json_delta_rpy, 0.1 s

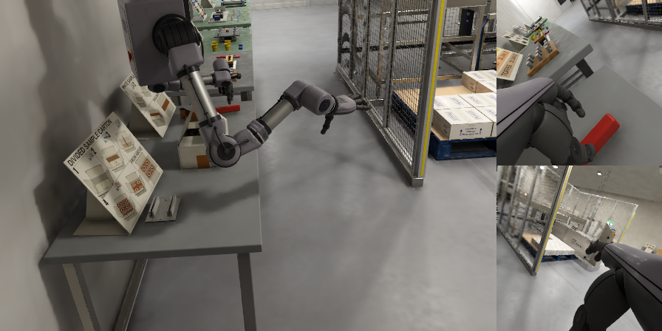R 548 -273 231, 30 37 -88, 90 20 39, 96, tips 15 -38 107, 29 133 104, 5 133 105, -19 133 102, -45 124 84. L 400 574 75, 0 0 -100, -37 -93 0, 26, tips 15 -19 124, 23 -75 125, 5 -44 74, -11 -40 66, -27 -37 60. Base. Camera -195 -1526 814, 27 85 -46, 94 -34 -7

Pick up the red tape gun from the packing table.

{"base": {"forward": -1.3, "left": -2.6, "turn_left": 0.5}}
